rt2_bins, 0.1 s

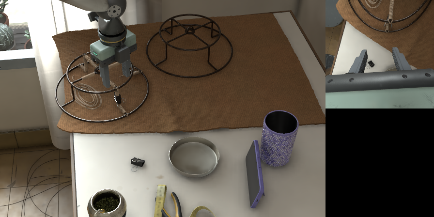R 535 143 173, 0 -1 -100, 82 57 -1, 54. Camera 542 -939 1090, 7 72 -69, 99 -11 -1

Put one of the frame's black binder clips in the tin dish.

0 129 136 114 128 129 115 130
